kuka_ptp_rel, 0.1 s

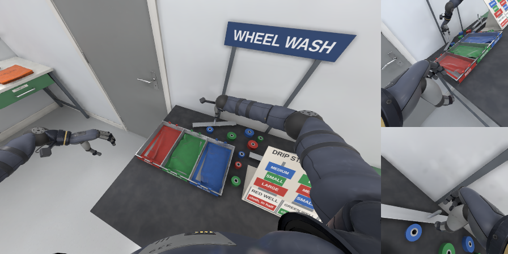R joints 69 33 -90 68 36 -57 78, 704 -262 123, 7 -3 -100, 92 -38 7, 35, tips 15 11 125, 15 78 126, 6 43 75, -10 40 66, -21 39 60. L joints 42 64 -54 75 129 -64 -69, 504 342 167, -10 -34 -93, -50 83 -25, 60, tips 15 -9 124, 21 -84 125, 4 -84 125, -13 -84 122, -27 -86 109. Torso joints 844. Base. Head -8 50. Camera 127 -10 711, 64 -9 -77, -14 -99 0

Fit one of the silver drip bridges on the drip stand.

R: PTP_REL {A1 -0.30, A2 -0.16, A3 0.00, A4 -0.41, A5 -0.21, A6 0.35, A7 0.07}
R: GRIP(22.8)
R: SET_thumb({thumb_x -0.1, thumb_y 2.6, thumb_z 0.1})
R: SET_index({index_x 0.0, index_y -1.9, index_z 0.0})
L: GRIP(59.6)
